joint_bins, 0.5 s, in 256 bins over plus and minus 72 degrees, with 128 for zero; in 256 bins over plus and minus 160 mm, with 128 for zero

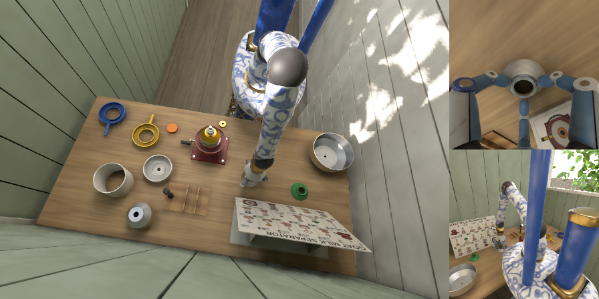R joints 0 51 5 114 -13 15 -8, 461 30 21, 0 0 -100, 92 40 0, 49, tips 0 -33 133, 28 16 133, -28 16 133. Torso joints 574. Base. Camera 735 -108 942, -39 0 -92, -16 99 6

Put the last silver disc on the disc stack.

128 128 128 128 128 128 128 66 128 135 127 123 125 128 134 125 128 128 128 128 128
